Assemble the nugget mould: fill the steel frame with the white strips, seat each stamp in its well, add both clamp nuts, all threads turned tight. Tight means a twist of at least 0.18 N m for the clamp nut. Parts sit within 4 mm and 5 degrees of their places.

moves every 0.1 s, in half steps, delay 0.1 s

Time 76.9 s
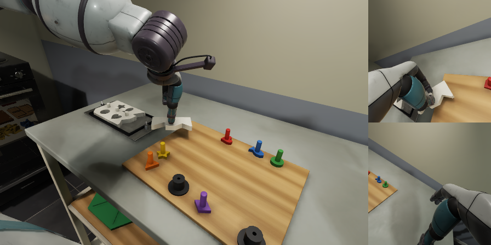C530 R598528272500600500559500581119t521486652i530630654m506630655e584566186 L492564376499600500500500400000t522457653i524429655m509445579e384485375

L481498510498540498500e431508503
L481500510500540498500e432508501
L481498510500540498500e432514501
L481500510498540500500e434520501
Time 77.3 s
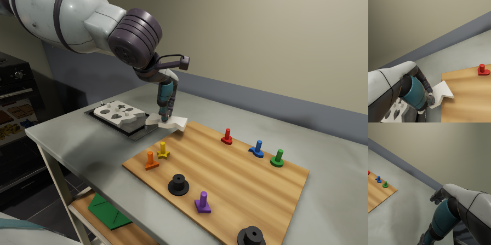C530 R598528272500600500559500581119t521486652i530630654m506630655e584566186 L489564378500600500472500404000t522457653i524429655m509445579e370487376

L481500510498540500500e434520499
L481500510498540498500e434522497
L481498512500540498500e432524497
L479498512500540498500e438520494
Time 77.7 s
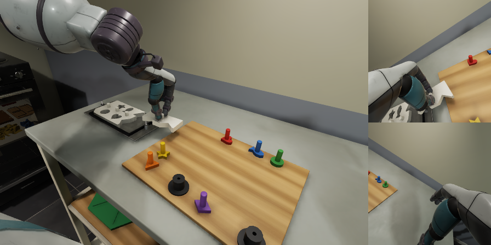C530 R598528272500600500559500581119t521486652i530630654m506630655e584566186 L484564381500600501442500418000t522457653i524429655m509445579e357491375

L481500510498540500500
L481500510498538500500
L481500510498538498500
L481502510498540498500
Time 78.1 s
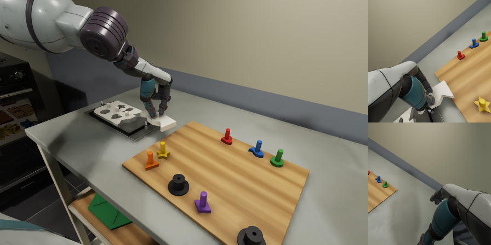C530 R598528272500600500559500581119t521486652i530630654m506630655e584566186 L481564382500600500424500435000t522457653i524429655m509445579e346495374

L481500512498540500500
L481500512498540500500e467518493
L483500510498540500500
L483500510498540498500
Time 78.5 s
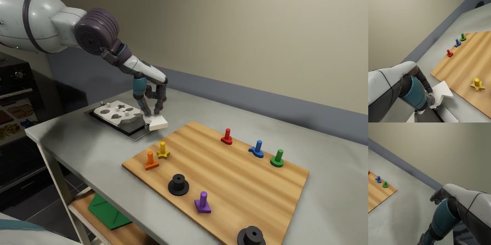C530 R598528272500600500559500581119t521486652i530630654m506630655e584566186 L477564384500600500409500459000t522457653i524429655m509445579e339500373

L481500512498540500500
L481500512500540500500
L481502510500540500500
L483502510498540500500e492532503
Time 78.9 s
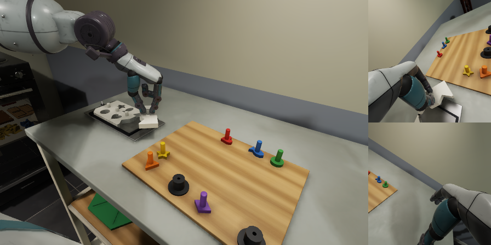C530 R598528272500600500559500581119t521486652i530630654m506630655e584566186 L473564386500600501401500487000t522457653i524429655m509445579e334506373

L481502510498540500500e496530504
L481500512498540500500e501530506
L481502510500540500500e503532506
L483504510500540502500e511530509
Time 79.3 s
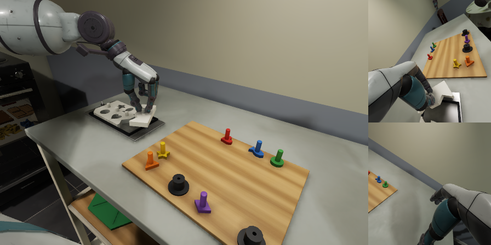C530 R598528272500600500559500580119t521486652i530630654m506630655e584566186 L469565389501600500401501516000t522457653i524429655m509445579e333513374

L483502510500540502500e515526510
L481506510498540502500e517524510
L483504510498540502500
L485506511500536502500
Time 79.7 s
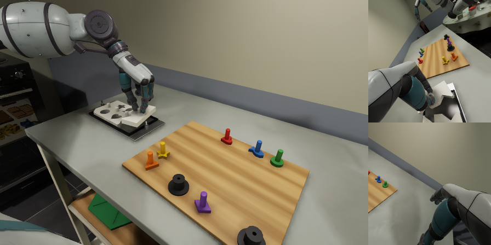C530 R598528272500600500559500580119t521486652i530630654m506630655e584566186 L466565391501600500410501543000t522457653i524429655m509445579e336518375

L485510507500530502500
L489510505500522502500
L494516503500514502500
L498516502
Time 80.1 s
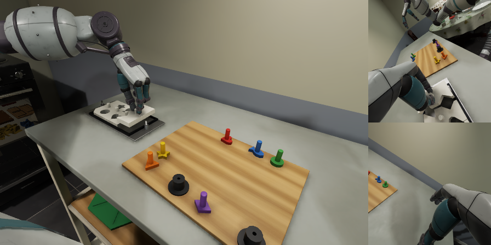C530 R598528272500600500559500580119t521486652i530630654m506630655e584566186 L463568392500600500418501558000t522457653i524429655m509445579e339522377

hold
hold
hold
L500500500498500498500
L500500500496502498500
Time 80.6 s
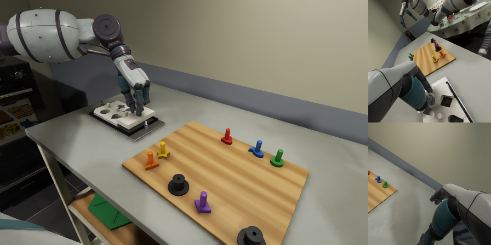C530 R598528272500600500559500580119t521486652i530630654m506630655e584566186 L463569392500600500419500558000t522457653i524429655m509445579e339522377

L500502500496502498500
L500502500496502498500
L500500500496502498500
hold
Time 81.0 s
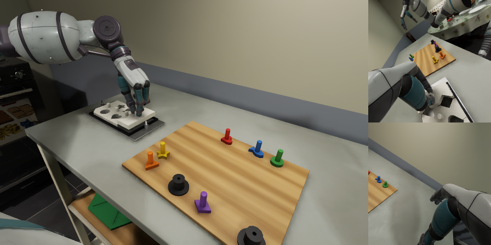C530 R598528272500600500559500581119t521486652i530630654m506630655e584566186 L463569392502600497419503559000t522457653i524429655m509445579e339524377

hold
hold
L500500498
hold
L500502498
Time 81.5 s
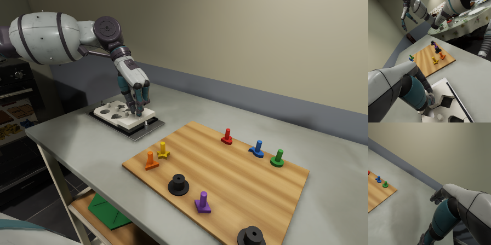C530 R598528272500600500559500580119t521486652i530630654m506630655e584566186 L463569392502600496420504559000t522457653i524429655m509445579e339524377

L500502500500500498500
L498506500504500496500
L498508498507500495500e484500494
L498510496509500493500e479498492
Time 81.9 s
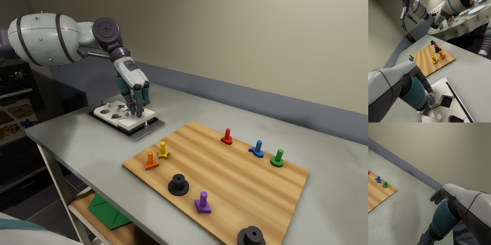C530 R598528272500600500559500581119t521486652i530630654m506630655e584566186 L463570392504600499420504559000t522457653i524429655m509445579e337525376

L498510496509500493500
L496508496
L494506495
L498504498496500504500
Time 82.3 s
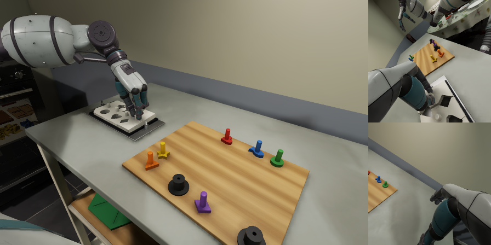C530 R598528272500600500559500580119t521486652i530630654m506630655e584566186 L463572391507600503420504560000t521457653i524429655m509445579e334525375

L502506502491500505500
L504508504491500507500
L504510504491500505500
L504506502496500504500
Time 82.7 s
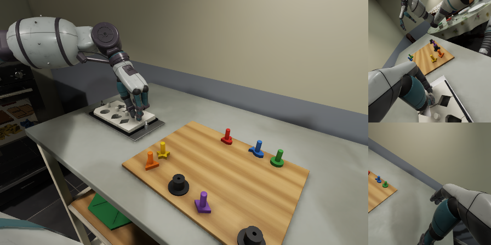C530 R598528272500600500559500580119t521486652i530630654m506630655e584566186 L463574391504600497420505559000t521457653i524429655m509445579e338526377

L500504500498500502500
L500502500
hold
Lt502495499i501506498m500499500
Lt500498499i500502499
Lt499500500i500499500m500501500
Lt500501500m500501500
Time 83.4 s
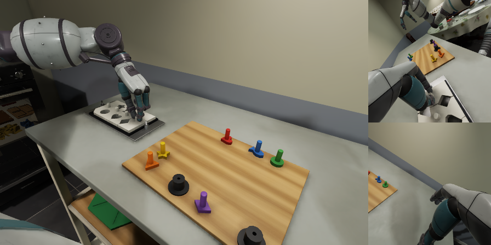C530 R598528272500600500559500581119t521486652i530630654m506630655e584566186 L463574391503600496420504559001t521458653i524428655m509445579e338526377

Lt500501500i500499500
Lt500502500i500499500
Lt500504500i499497500
Lt500508500i499493500m500500502
Lt500511500i499492499m500500505
Lt500511501i499494500
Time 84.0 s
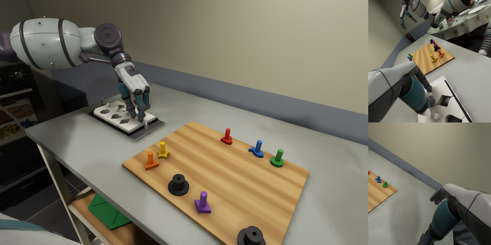C530 R598528272500600500559500580119t521486652i530630654m506630655e584566186 L463574391503600496420505559010t521464652i523421655m509446581e338526377

Lt501508501m500500509
Lt501504501
L498500502m499499505
L498490502m499500503
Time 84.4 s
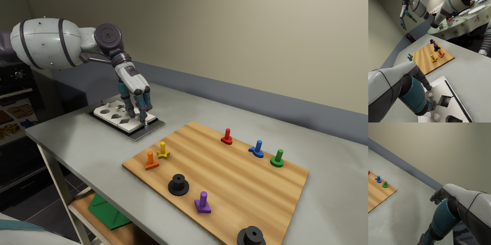C530 R598528272500600500559500580119t521486652i530630654m506630655e584566186 L464574391503600496420505559015t521468653i523418655m509446590e338526377

L500478500t500503501
L504456498500498500500t500499500m500500502e504476500
L515444493500496500500t500496500e506468501
L544450480502486500500t500495500e525464507
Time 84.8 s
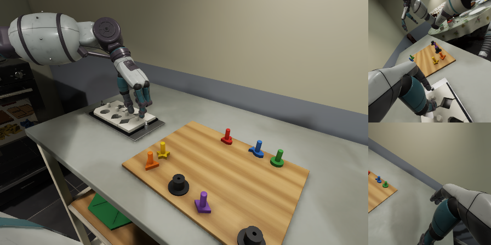C530 R598528272500600500559500581119t521486652i530630654m506630655e584566186 L464566391503600496419505558016t522469654i523418655m508446592e339522377

L578468466502476500500e539464510
L597482456502470500500e553466513
L601492452500468500500e555464512
L601498452500468500500e559460510
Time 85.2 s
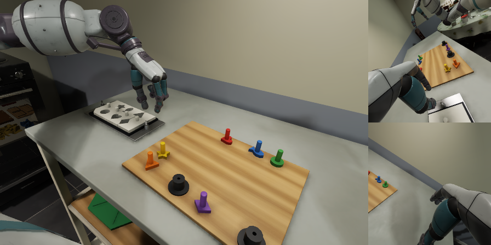C530 R598528272500600500559500580119t521486652i530630654m506630655e584566186 L482562383502600497409503541013t522465654i523418655m508446592e349515379

L601496454502468498500e567450509
L601500452502466498500
L603500452502466498500
L603496452502468498500e585438497
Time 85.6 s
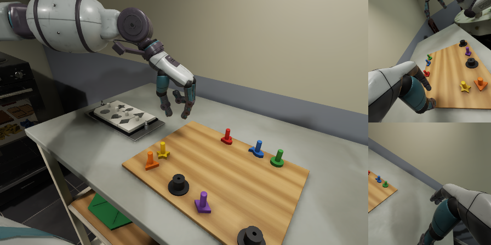C530 R598528272500600500559500580119t521486652i530630654m506630655e585566186 L503561374502600498402502519013t522465654i523418655m508446592e364505380

L603500452502468498500e593434491
L603498452502468498500e602430484
L603504452502468500500e605440480
L603500454502466498500e609440473
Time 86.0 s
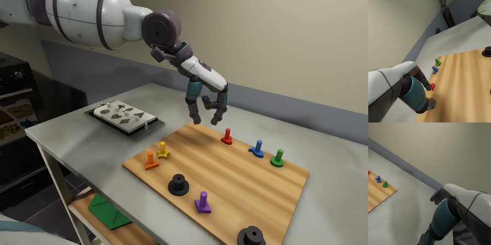C530 R598528272500600500559500580119t521486652i530630654m506630655e584566186 L523561364501600499400501497013t522465654i523418655m508446592e385492378

L603502454502466498500
L603500454502468500500e613484475
L603502452502468500500
L601504454502468500500
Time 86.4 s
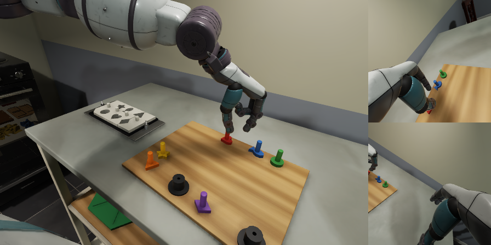C530 R598528272500600500559500580119t521486652i530630654m506630655e584566186 L544561355500600499404500474013t522465654i523418655m508446592e408487372

L597506456502468498500e610496461
L584508460502472498500e595536477
L569510469502478498500e577560490
L544514482502486498500e553558497
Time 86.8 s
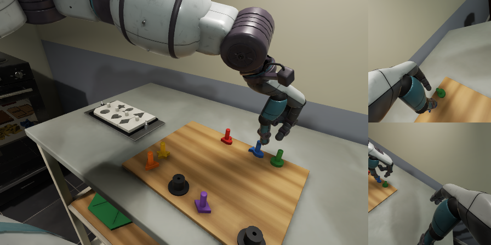C530 R598528272500600500559500580119t521486652i530630654m506630655e584566186 L562563347500600499411499455013t522465654i523418655m508446592e428492367

L523514490502492498500e528536499
L509510495e510524503
Le506510501
hold
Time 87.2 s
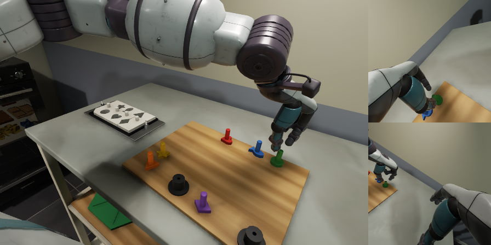C530 R598528272500600500559500581119t521486652i530630654m506630655e584566186 L565565346500600500412500452013t522465654i523418655m508446592e431497367

hold
L500504500e500512504
L500510500e501522506
L500518500e499534510
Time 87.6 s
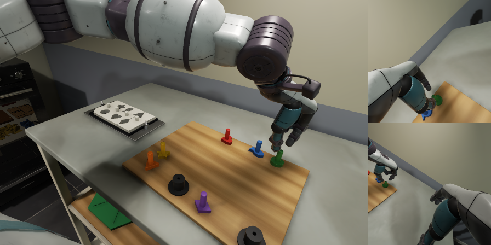C530 R598528272500600500559500580119t521486652i530630654m506630655e584566186 L565566346500600500412500452013t522465654i523418655m508446592e431499368

L500520500e505538509
L500522498e503540508
L500518498e503534506
L498516500e503536506
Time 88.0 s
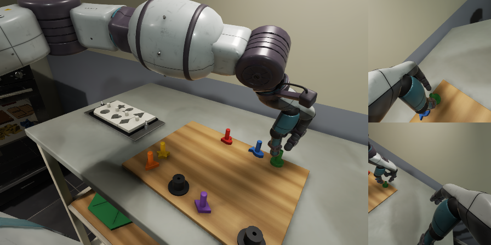C530 R598528272500600500559500581119t521486652i530630654m506630655e584566186 L565570345500600500412500452013t522465654i523418655m508446592e431507369

L500508502e499528506
L500506500e504520502
hold
hold
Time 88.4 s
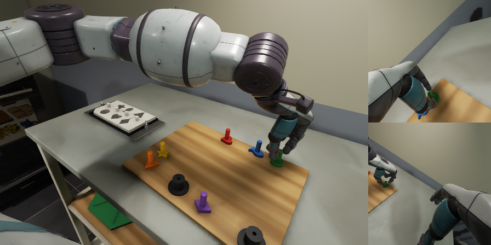C530 R598528272500600500559500581119t521486652i530630654m506630655e584566186 L565571346500600500412500452013t522465654i523418655m508446592e431511370

hold
Lt500498500i501504500
Lt500494500i501507500
Li501507500
Lt500494500i501507500
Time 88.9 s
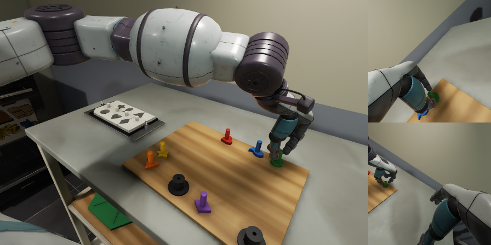C530 R598528272500600500559500581119t521486652i530630654m506630655e584566186 L565571346500600500412500452007t522461654i524423655m508446592e432511370

Lt500494500i501507500
Lt500495500i501507500
Lt499498499i500504499
Lt500494497i501507497m500500498
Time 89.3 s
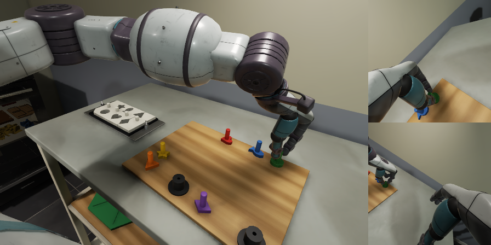C530 R598528272500600500559500580119t521486652i530630654m506630655e584566186 L565571346500600500412500452000t522458654i524428656m508445593e432511370

Lt501490496i502509496m500501496
Li501508497
Lm500500496
Lt502492498m500500496
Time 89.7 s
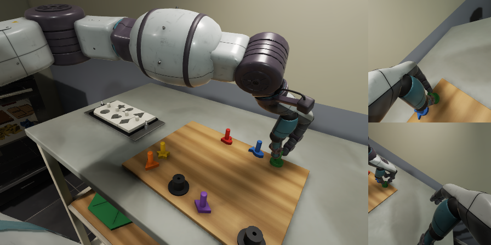C530 R598528272500600500559500580119t521486652i530630654m506630655e584566186 L565571346500600500412500452000t521457653i524429655m508446589e432511370

Lm500500496
Lm500500496
hold
L500498500m500500496
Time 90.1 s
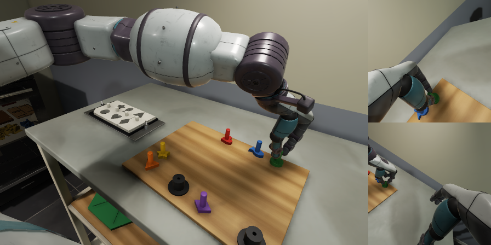C530 R598528272500600500559500580119t521486652i530630654m506630655e584566186 L565571346500600500412500452000t521457653i524429655m508446584e432511370

L500488500
L498476500m500499497
L494456503
L483444508
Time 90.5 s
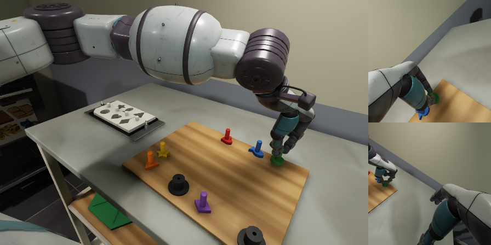C530 R598528272500600500559500580119t521486652i530630654m506630655e584566186 L565568346500600500412500452000t521457653i524429655m509445580e431509370

L451448523e450466517
L420466536
L399480546
L395492548e394502535
